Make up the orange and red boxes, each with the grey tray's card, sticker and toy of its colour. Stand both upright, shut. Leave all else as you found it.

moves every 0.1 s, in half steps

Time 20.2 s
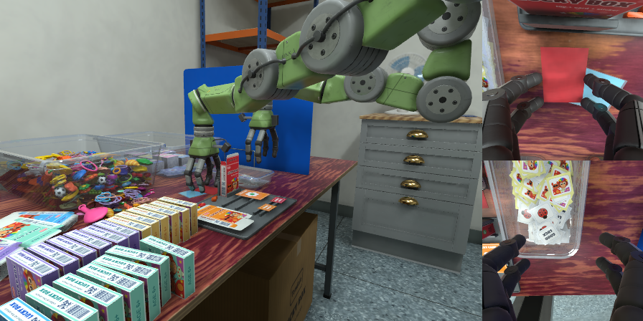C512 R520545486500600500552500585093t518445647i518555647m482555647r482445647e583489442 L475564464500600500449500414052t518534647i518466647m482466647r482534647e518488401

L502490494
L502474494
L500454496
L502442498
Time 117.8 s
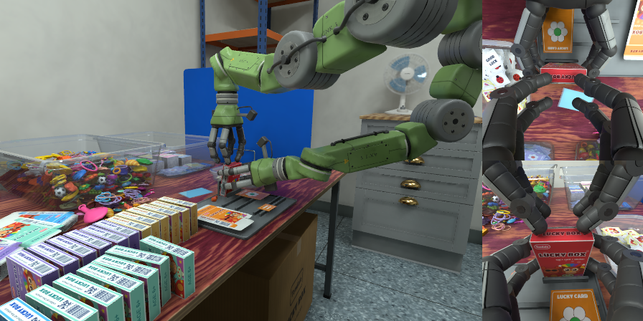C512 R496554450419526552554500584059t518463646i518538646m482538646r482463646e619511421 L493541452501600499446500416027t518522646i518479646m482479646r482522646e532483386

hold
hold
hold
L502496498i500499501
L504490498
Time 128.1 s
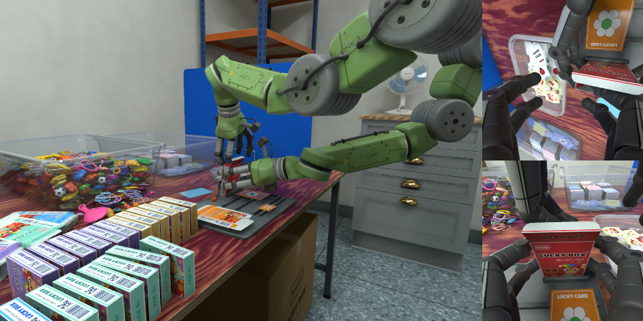C512 R496554450419526552554500584059t518463646i518537646m482538646r482463646e619511421 L499543461512590542446541426056t518536647i518465647m482464647r482535647e536495373

L502494498
L502492496
L502490496
L502488498
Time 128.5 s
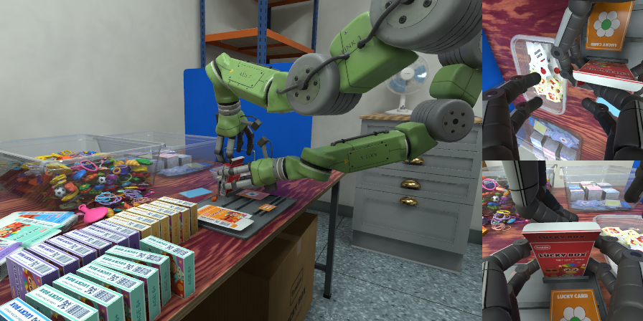C512 R496554450419526552554500584059t518463646i518537646m482538646r482463646e619511421 L499541461512590542446541426056t518536647i518465647m482464647r482535647e537495372

L502490498
L502490498
L504490500
L506490502
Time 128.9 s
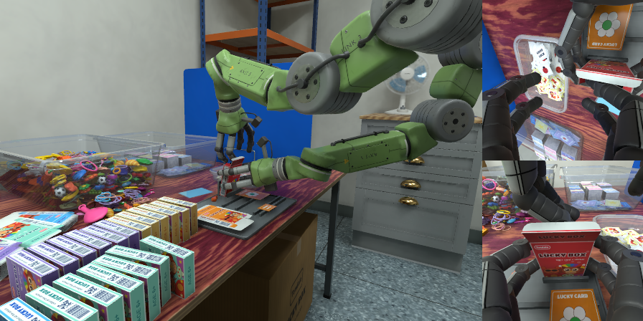C512 R496554450419526552554500584059t518463646i518537646m482538646r482463646e619511421 L500539461512590542446541426056t518536647i518465647m482464647r482535647e537494372

L506492502
L504494502
hold
L502498500498500500500
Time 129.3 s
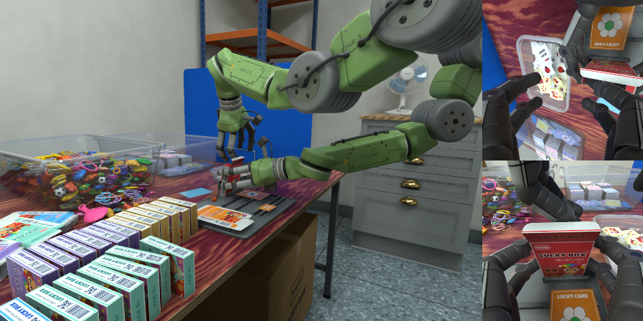C512 R496554450419526552554500584059t518463646i518537646m482538646r482463646e619511421 L500538461512590542447541426056t518536647i518465647m482464647r482535647e537494373

L500494496492500504500
L496492492484498512500
L496492490480496517500
L496492490478496517500
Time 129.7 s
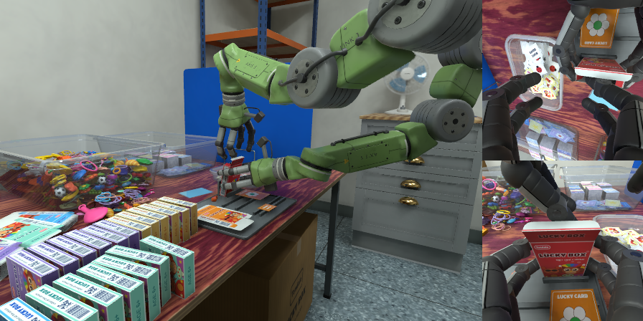C512 R496554450419526552554500584059t518463646i518537646m482538646r482463646e619511421 L499537460504595531445528421056t518536647i518465647m482464647r482535647e537492376

L498494492486498512500
L498496496494500506500
hold
hold
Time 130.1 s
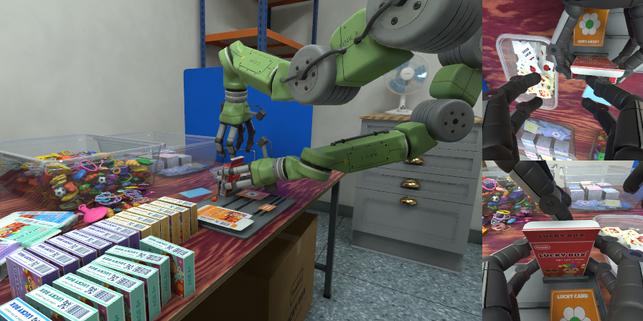C512 R496554450419526552554500584059t518463646i518537646m482538646r482463646e619511421 L499537459500597526444522420056t518536647i518465647m482464647r482535647e538490377

L502500498
L502496498
L504486496502500498500
L506476492504500496500
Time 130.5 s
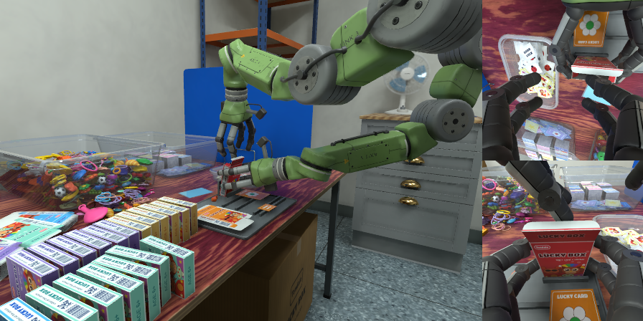C512 R496554450419526552554500584059t518463646i518537646m482538646r482463646e619511421 L499535459501596527444523420056t518536647i518465647m482464647r482535647e538490377

L514478488504500496500
L522486483504500496500
L531494479506502496500
L533506479506502494500
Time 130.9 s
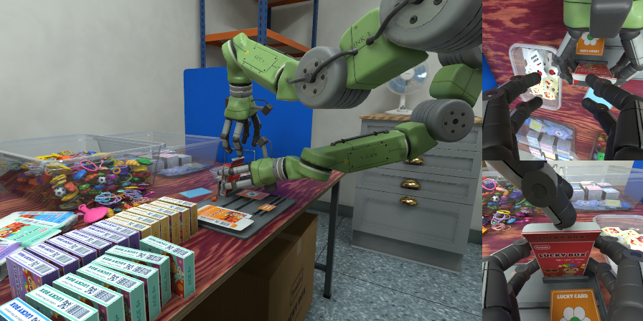C512 R496554450419526552554500584059t518463646i518537646m482538646r482463646e619511421 L504533455503595531445527421056t518536647i518465647m482464647r482535647e540492373

L524520485504502494500
L512528494504500496500
L504532500506500496500
L500530502508502496500
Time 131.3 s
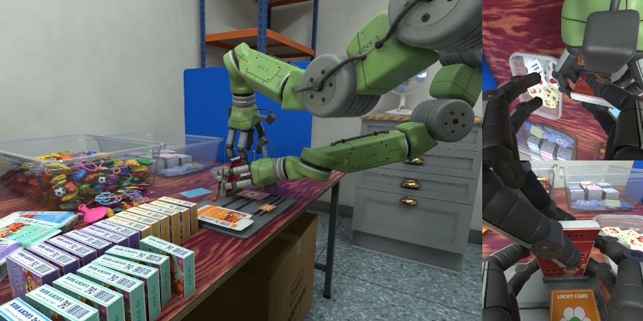C512 R496554450419526552554500584059t518463646i518537646m482538646r482463646e619511421 L506539454507594534445532423056t518536647i518465647m482464647r482535647e542495369

L500526504506502496500
L500522504504500498500
L500520504
L502518504502500500500
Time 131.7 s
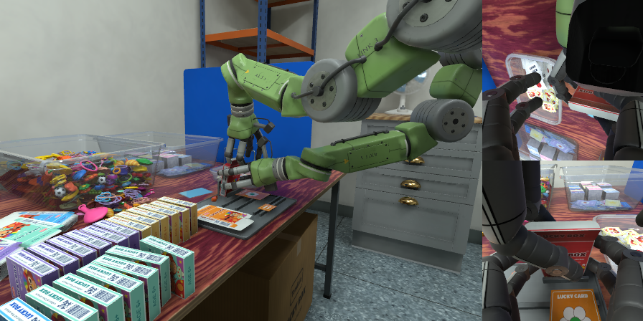C512 R496554450419526552554500584059t518463646i518537646m482538646r482463646e619511421 L506544455508593537445535424056t518536647i518465647m482464647r482535647e542497368

L504512506
L504508508r500501500
L506504506
L506500506
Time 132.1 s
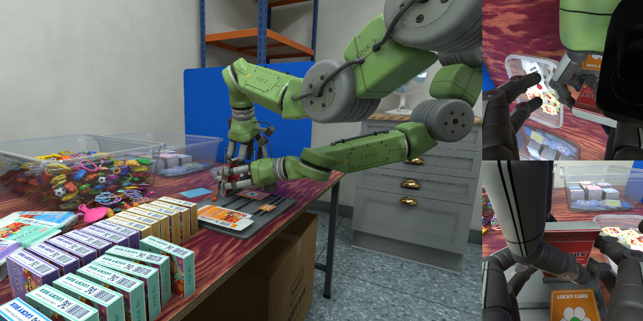C512 R496554450419526552554500584059t518463646i518537646m482538646r482463646e619511421 L507546457508593537445535424056t518536647i518465647m482464647r482536647e542497369

hold
hold
hold
hold
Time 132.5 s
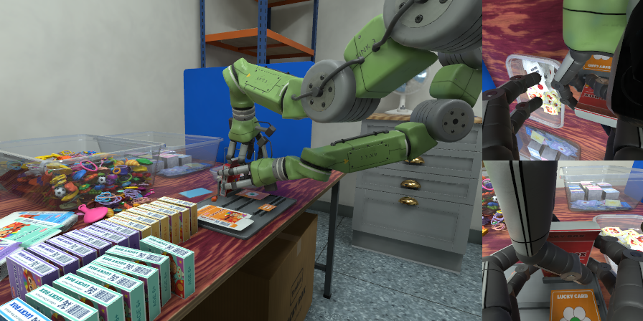C512 R496554450419526552554500584059t518463646i518537646m482538646r482463646e619511421 L507546458508592537445535424056t518536647i518465647m482464647r482537647e542497369

hold
hold
Lr500499500
hold
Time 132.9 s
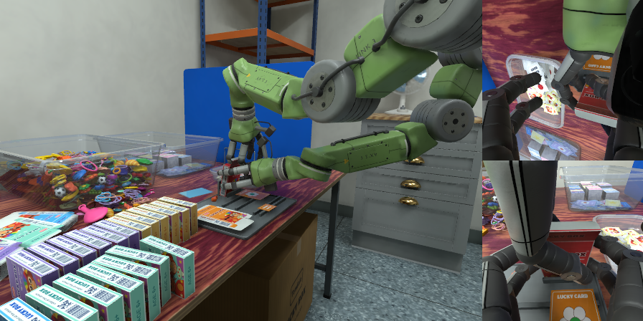C512 R496554450419526552554500584059t518463646i518537646m482538646r482463646e619511421 L507546458508592537445535424056t518536647i518465647m482464647r482536647e542497369

hold
L500496496
L500492496
L500490494
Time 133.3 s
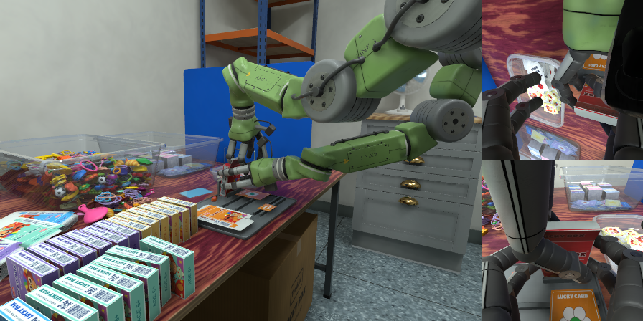C512 R496554450419526552554500584059t518463646i518537646m482538646r482463646e619511421 L507545457508592537445536424056t518536647i518465647m482464647r482536647e542497369

L500492494
L500492494
L500490496
L500490498
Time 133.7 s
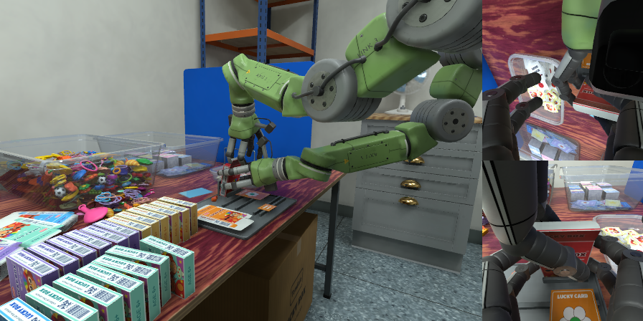C512 R496554450419526552554500584059t518463646i518537646m482538646r482463646e619511421 L507543456508592537445535424056t518536647i518465647m482464647r482536647e542497369

L502490498
L502490498
L504490498
L504490500
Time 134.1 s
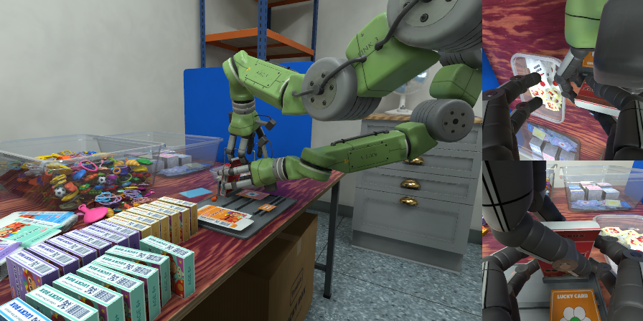C512 R496554450419526552554500584059t518463646i518537646m482538646r482463646e619511421 L507541456508592537445535424056t518536647i518465647m482464647r482536647e542497369

L504492500
hold
L502496498498500500500
L500494496494500504500
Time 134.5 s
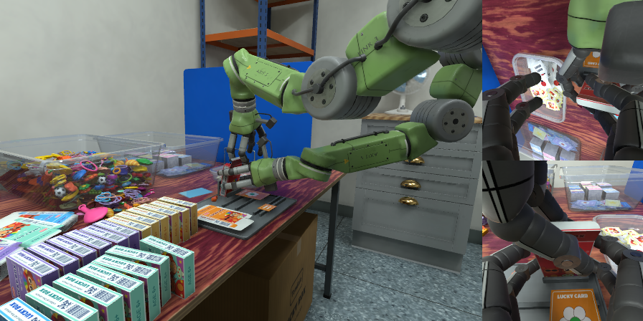C512 R496554450419526552554500584059t518463646i518537646m482538646r482463646e619511421 L508540456508593536445534424056t518536647i518465647m482464647r482536647e542496369

L496488490488498508500
L494484486480496513500
L492480484476496517500
L488476484476496519500
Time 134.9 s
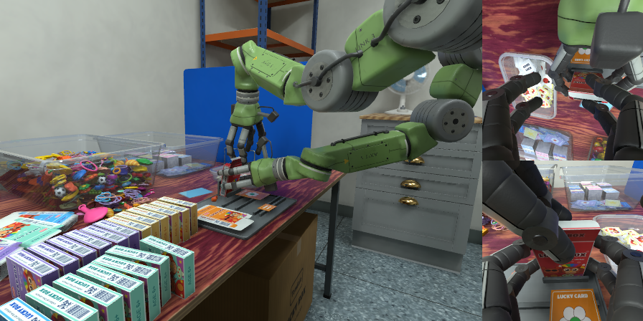C512 R496554450419526552554500584059t518463646i518537646m482538646r482463646e619511421 L506537453498597522444517419056t518536647i518465647m482464647r482536647e543493372

L484480484480496519500
L490486492488496512500
hold
hold
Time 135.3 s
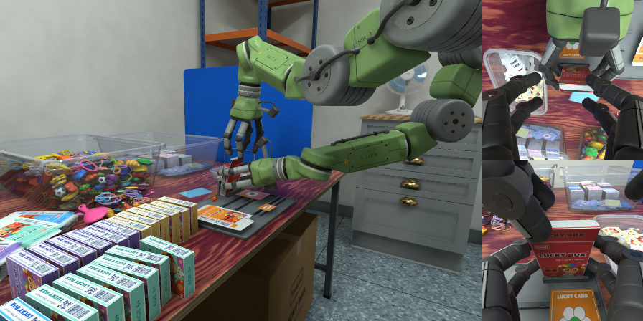C512 R496554450419526552554500584059t518463646i518537646m482538646r482463646e619511421 L503535452490598515445507416056t518536647i518465647m482464647r482536647e543491375

hold
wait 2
L502502498
hold
hold
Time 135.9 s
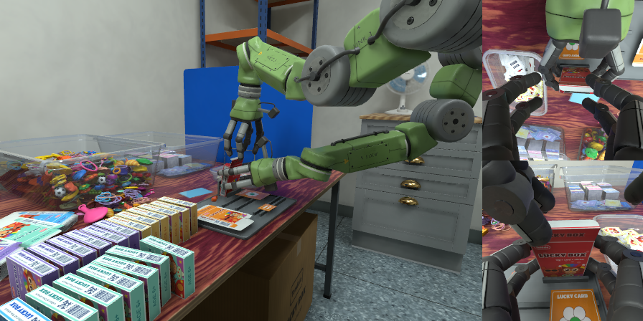C512 R496554450419526552554500584059t518463646i518537646m482538646r482463646e619511421 L504535451490598515445507417056t518536647i518465647m482464647r482536647e543491375

hold
L498500492494500506500t500494500i500506500m500506500r500494500
L494504484488498508500t500488500i500511500m500511500r500489500
L492506482490498506500t500487500i500512500m500512500r500488500
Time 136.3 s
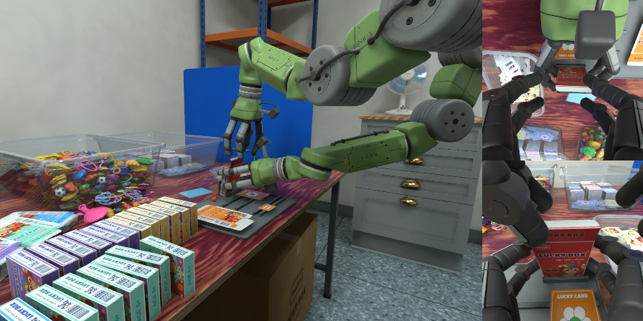C512 R496554450419526552554500584059t518463646i518537646m482538646r482463646e619511421 L503536450487599510446502416046t518531647i518469647m482469647r482531647e544491376

L492506482t500495500i500504500m500505500r500495500
L492508482t500489497i500515496m500514496r500485496
L494510486t500496499i500503500m500502500r500498500
L496510494t500494498i500508498m500507498r500493498
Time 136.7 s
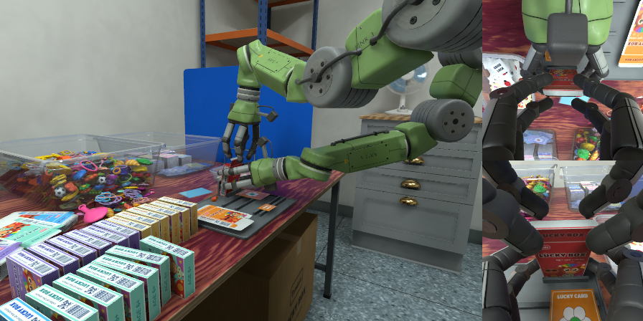C512 R496554450419526552554500584059t518463646i518537646m482538646r482463646e619511421 L501538447486599508446500416021t518519646i518481645m482481645r482519645e544492374

L498510498t500484494i500521491m500521492r500479492
L500510498t500498499i500504499m500503499r500496499
L500510498t500505502i500494503m500494503r500506503
L500508500r500513505
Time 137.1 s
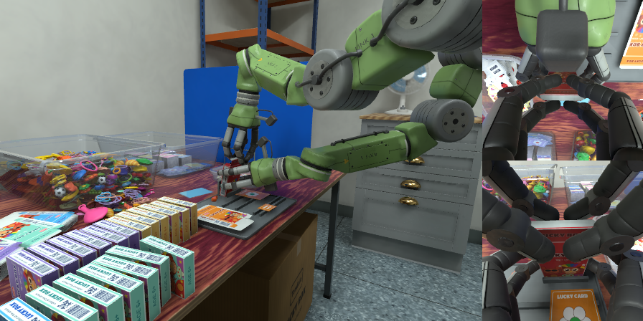C512 R496554450419526552554500584059t518463646i518537646m482538646r482463646e619511421 L501540446486599508446500416010t518515644i518488644m482487644r482512644e544493374

L500508500
L500508500t500502501
L502508500
L500504500i500499500m500496501
